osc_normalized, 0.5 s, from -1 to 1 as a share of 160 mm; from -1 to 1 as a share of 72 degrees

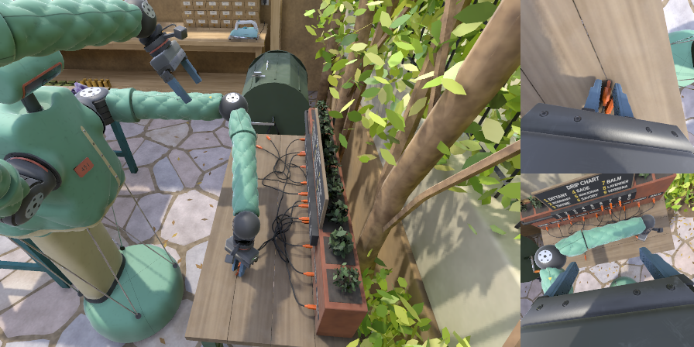R 554 31 1381, 50 0 -87, 1 -100 0, 110. L 690 -220 829, -15 -21 -97, -81 58 0, 22. Base. Camera 817 -718 1761, -7 73 -68, 100 8 -1

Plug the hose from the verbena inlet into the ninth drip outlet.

[0.002, 0.006, -0.001, 0.000, 0.000, 0.000, -1.00, 0.054, 0.078, -0.064, 0.004, -0.002, 0.002, 0.61, 0.000, 0.000, 0.000]
